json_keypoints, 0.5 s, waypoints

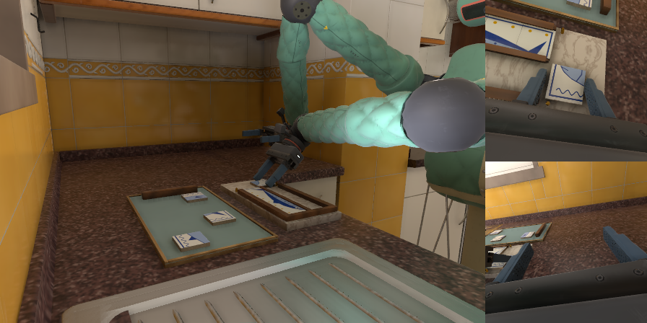R 586 -508 1039, 99 12 -1, 12 -99 7, 110. L 677 -265 945, 72 3 -69, 4 -100 0, 60. Camera 1122 552 1189, -41 -89 -20, -91 42 0
{"right": {"points": [467.3, -521.9, 1040.7, 578.7, -443.3, 1034.6, 594.2, -572.0, 1044.0]}, "left": {"points": [589.9, -268.5, 1027.7, 678.3, -304.4, 944.7, 674.8, -224.7, 944.9]}}

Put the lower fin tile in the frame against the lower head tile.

{"right": {"points": [467.0, -521.1, 1041.3, 578.3, -442.4, 1035.2, 593.9, -571.2, 1044.8]}, "left": {"points": [587.8, -228.1, 1028.3, 676.2, -263.9, 945.3, 672.7, -184.4, 945.4]}}
